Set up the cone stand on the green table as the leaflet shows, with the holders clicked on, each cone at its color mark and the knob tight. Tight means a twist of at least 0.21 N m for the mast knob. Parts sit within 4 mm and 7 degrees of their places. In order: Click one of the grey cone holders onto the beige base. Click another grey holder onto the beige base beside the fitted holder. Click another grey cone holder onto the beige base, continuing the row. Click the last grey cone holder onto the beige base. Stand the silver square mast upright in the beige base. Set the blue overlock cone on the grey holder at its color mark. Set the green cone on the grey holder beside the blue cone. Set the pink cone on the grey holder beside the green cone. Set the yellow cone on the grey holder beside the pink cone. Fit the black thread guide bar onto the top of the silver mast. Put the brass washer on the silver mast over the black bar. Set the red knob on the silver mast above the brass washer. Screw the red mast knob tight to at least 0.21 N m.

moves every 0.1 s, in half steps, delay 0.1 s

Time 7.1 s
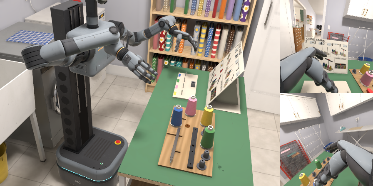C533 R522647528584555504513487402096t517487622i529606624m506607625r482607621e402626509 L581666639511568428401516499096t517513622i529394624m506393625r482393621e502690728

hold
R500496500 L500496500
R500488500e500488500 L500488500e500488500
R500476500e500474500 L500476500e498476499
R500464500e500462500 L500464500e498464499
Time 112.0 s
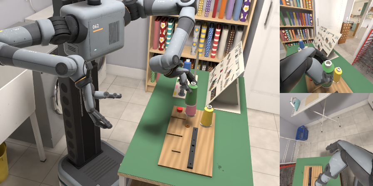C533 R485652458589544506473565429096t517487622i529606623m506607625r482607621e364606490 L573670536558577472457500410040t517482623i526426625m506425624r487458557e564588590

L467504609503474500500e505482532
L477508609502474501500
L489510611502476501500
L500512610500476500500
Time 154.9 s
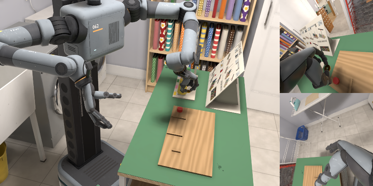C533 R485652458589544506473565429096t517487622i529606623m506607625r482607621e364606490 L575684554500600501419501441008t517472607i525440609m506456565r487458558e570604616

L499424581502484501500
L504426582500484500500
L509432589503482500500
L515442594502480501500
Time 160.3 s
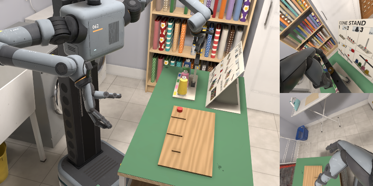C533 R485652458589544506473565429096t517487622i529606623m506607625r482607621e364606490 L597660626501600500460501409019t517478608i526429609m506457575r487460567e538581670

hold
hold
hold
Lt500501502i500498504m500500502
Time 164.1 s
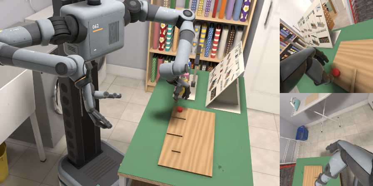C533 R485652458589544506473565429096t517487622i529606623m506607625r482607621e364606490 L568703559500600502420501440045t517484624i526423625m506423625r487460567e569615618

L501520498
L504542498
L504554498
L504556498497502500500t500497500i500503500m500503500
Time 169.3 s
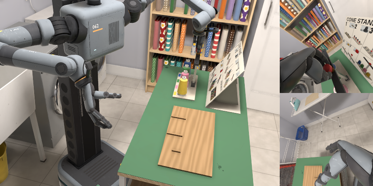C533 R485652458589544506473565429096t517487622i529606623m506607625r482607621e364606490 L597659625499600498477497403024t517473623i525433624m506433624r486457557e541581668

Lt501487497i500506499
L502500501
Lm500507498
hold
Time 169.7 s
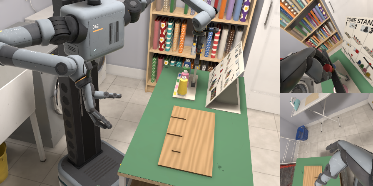C533 R485652458589544506473565429096t517487622i529606623m506607625r482607621e364606490 L597659625499600498477497403024t517473623i525433625m506433624r486457557e541581668

hold
Lt501489498i500505499m500506498
L502498501500500503500
L503496500501500506500
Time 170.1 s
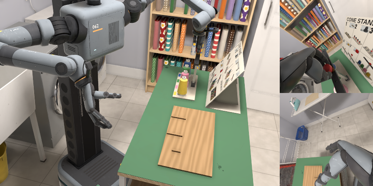C533 R485652458589544506473565429096t517487622i529606623m506607625r482607621e364606490 L597659625499600498477497403024t517473623i525433625m506433624r486457557e541581668

L503498500501500506500
L503504500
L500510500
L500510500
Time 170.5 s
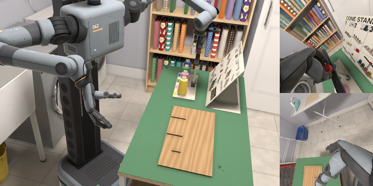C533 R485652458589544506473565429096t517487622i529606623m506607625r482607621e364606490 L597659625495600498477497403024t517473624i525433625m506433624r486457557e542582667

L500498500t502486496i500506498m500507497
hold
hold
Lt501487496
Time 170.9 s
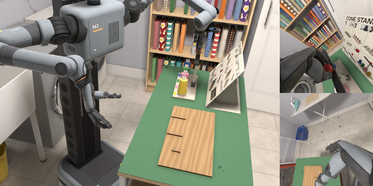C533 R485652458589544506473565429096t517487622i529606623m506607625r482607621e364606490 L597659625495600498477497403023t517473623i525433624m506433624r486457557e542582667

hold
hold
Lt501490498i500505499m500506499
L500502500
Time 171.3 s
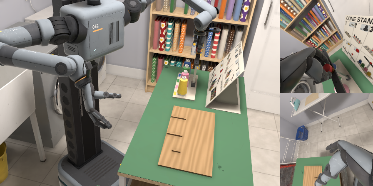C533 R484652458589544506473565429096t517487622i529606623m506607625r482607621e364606490 L597659625495600498477497403023t517473623i525433624m506433624r486457557e542582667

L500504500m500506498
L500504500
L500504500
hold
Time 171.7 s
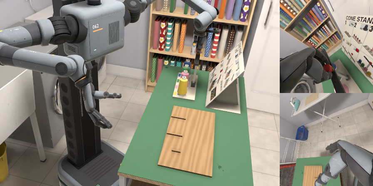C533 R485652458589544506473565429096t517487622i529606623m506607625r482607621e364606490 L597659625495600498477497403024t517473623i525433624m506433624r486457557e542582667

L499502502
L499504502
hold
L500502500
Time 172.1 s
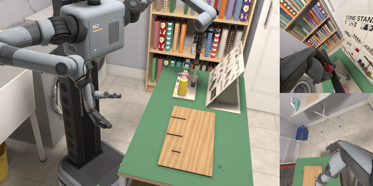C533 R485652458589544506473565429096t517487622i529606623m506607625r482607621e364606490 L597660625496600498477497403024t517473623i525433624m506433624r486457557e542582667

L500502500
L500504500
L500504500
L500504500t501488497
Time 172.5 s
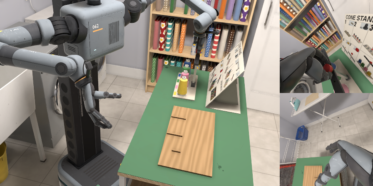C533 R485652458589544506473565429096t517487622i529606623m506607625r482607621e364606490 L597661625496600498477497403024t517473623i525433624m506434624r486457557e542582667

Lt501487497i500506499m500506498
Lt501485496m500507498
L500502500t501483495i500507498
L500500500
L500500503m500508497
L500498503t501486496i500506498m500507497
L501496498t501490497i500505499m500505498
hold
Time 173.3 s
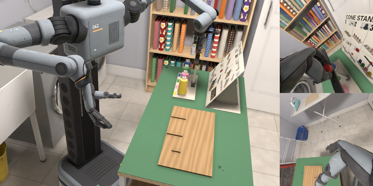C533 R485652458589544506473565429096t517487622i529606623m506607625r482607621e364606490 L597661626495600498477497403023t517473623i525433624m506433624r486457557e542582667

L501498498t501488497i500506499m500506498
L500502500t501485496i500507498m500507497
L498504499t501484495i500508498m500508497
L498504499t501484496
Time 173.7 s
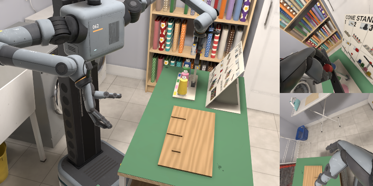C533 R485652458589544506473565429096t517487622i529606623m506607625r482607621e364606490 L598661625496600498477497403023t517473623i525433624m506433624r486457557e543582667

L500504500t501489498i500504499m500505499
L502506501t501487497i500505499m500506499
Lt501485496i500506498m500507498
Lt501483495i500507498
hold
L500504503
Lm500508498
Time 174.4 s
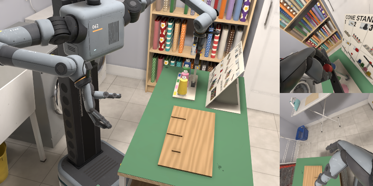C533 R484652458589544506473565429096t517487622i529606623m506607625r482607621e364606490 L598661625496600498477497403023t517473623i525434624m506434624r486457557e543582666

L500504500502500501500
hold
hold
hold
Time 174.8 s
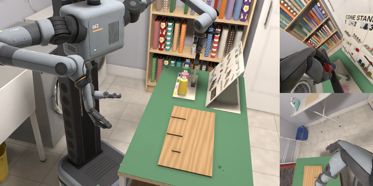C533 R484652458589544506473565429096t517487622i529606623m506607625r482607621e364606490 L598661625495600499477498403023t517473623i525433624m506433624r486457557e543583666

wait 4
L500502500
hold
L502504501
hold
L498502499
L497500498
hold
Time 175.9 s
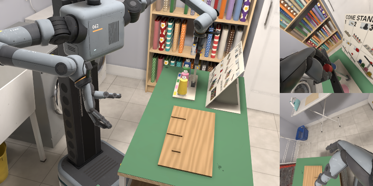C533 R484652458589544506473565429096t517487622i529606623m506607625r482607621e364606490 L597661625495600499477498403023t516473623i525433624m506433624r486457557e543583666

L498498499t502486497i500506499m500507498
Lt501490497i500504499m500506498
L499500502
hold
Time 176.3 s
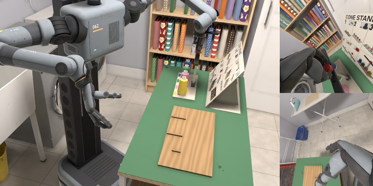C533 R485652458589544506473565429096t517487622i529606623m506607625r482607621e364606490 L597661625495600499477498403024t517473623i525433624m506433624r486457557e543583666

L499502502
L500504500
L500504500
L500504500t501487497i500505499
Lt502485497i500506499m500507498
L500500503t502483496i500507499
hold
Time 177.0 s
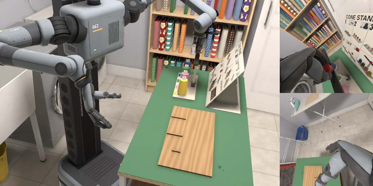C533 R484652458589544506473565429096t517487622i529606623m506607625r482607621e364606490 L597661625495600499477498403023t517473623i525433624m506434624r486457557e543583666

Lt501486497i500506499
L500498503t501489497i500505499m500506498
Lt501487496i500506498m500507497
L503498500t501489497i500505499m500506498
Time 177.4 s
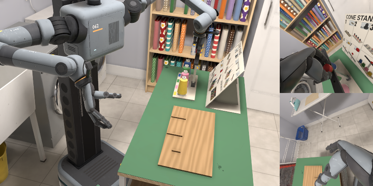C533 R485652458589544506473565429096t517487622i529606623m506607625r482607621e364606490 L597661626495600499477498403023t517473623i525433625m506433624r486457557e543582667

L504496498
L503496500
L502500501t501487497m500507498
L500502500t501486496i500507498m500508497
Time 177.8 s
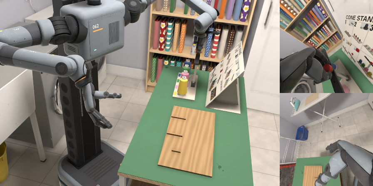C533 R485652458589544506473565429096t517487622i529606623m506607625r482607621e364606490 L598661626495600499477498403024t517473623i525433625m506433624r486457557e543582666

L498504499t501484496i500508498
L500504500
L500506500t501486496i500506498
L499504502t501484495i500507498m500508497
L500502500
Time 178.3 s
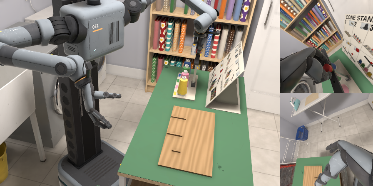C533 R484652458589544506473565429096t517487622i529606623m506607625r482607621e364606490 L598661625495600499477498403023t517473623i525434624m506434624r486457557e543583666

L501500498
L501502498
Lt501486497i500506499m500507498
L500504500t501489497i500505499m500506498
Lt501487497m500507498
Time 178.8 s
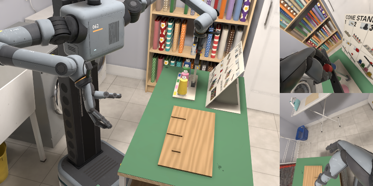C533 R485652458589544506473565429096t517487622i529606623m506607625r482607621e364606490 L598661625495600499477498403023t517473623i525433624m506433624r486457557e543583666

Lt502485496i500506498
L501502498t502484495i500507498m500508497
hold
L500500497t501484496
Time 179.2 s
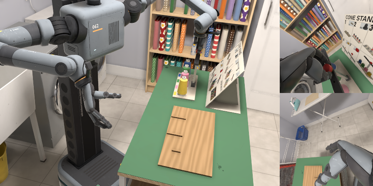C533 R485652458589544506473565429096t517487622i529606623m506607625r482607621e364606490 L598661625495600499477498403023t517473623i525433624m506433624r486457557e543583666

L498498496
Lt501486497i500506499m500507498
L498500499t501489497i500504499m500505498
L498502499
L500504500
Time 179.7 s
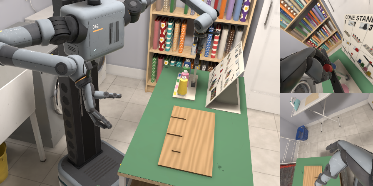C533 R485652458589544506473565429096t517487622i529606623m506607625r482607621e364606490 L598661625495600499477498403024t517473623i525433624m506433624r486457557e543583666

L500504500
L502504501t501488497i500506499m500507498
Lt501486497
L497500500t501484496i500507499m500508498
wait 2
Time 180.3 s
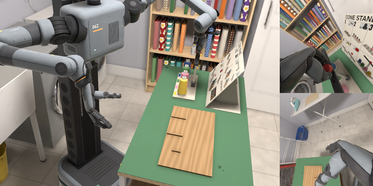C533 R485652458589544506473565429096t517487622i529606623m506607625r482607621e364606490 L597661625495600499477498403023t517472623i525433625m506433624r486457557e543583666

L497498500t501486496
Lt501488497i500506499m500507498
Lt501490498i500505499m500506498
L499496502
hold
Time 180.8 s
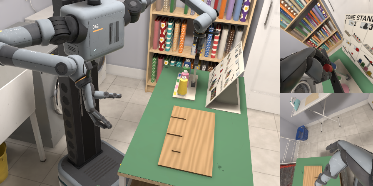C533 R485652458589544506473565429096t517487622i529606623m506607625r482607621e364606490 L597661625495600499477498403024t517473623i525433625m506433624r486457557e543583666

L499500502t501488497
L498502499t502486496i500506498m500507497
L498504499t502484495i500507498m500508497
L500504500t501489497i500504499m500506498
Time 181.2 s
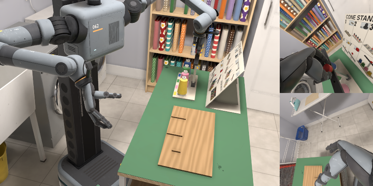C533 R485652458589544506473565429096t517487622i529606623m506607625r482607621e364606490 L597661625495600499477498403023t517473623i525433625m506433624r486457557e543582666

L500504500t501489497i500505499
Lt501487497i500506499m500507498
L500502503t502485496i500507498m500508498
L499500504t502484495
Lm500508497
L500498503t501489497i500504499m500506498
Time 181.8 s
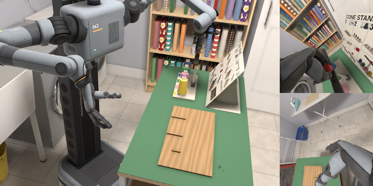C533 R485652458589544506473565429096t517487622i529606623m506607625r482607621e364606490 L597661625495600499477498403023t517473623i525434624m506433624r486457557e543582667

L500498503t501490498
Lm500505498
L500502500
hold
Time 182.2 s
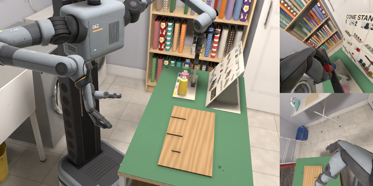C533 R485652458589544506473565429096t517487622i529606623m506607625r482607621e364606490 L597661626495600499477498403024t517473623i525433624m506433624r486457557e542582667

L500504500
hold
L500504500t501488497i500505499m500506498
L500502500t501486496i500506499m500507498
L500500503t501484496
L503500502i500507498m500508497
L503500502t501487497i500506499m500507498
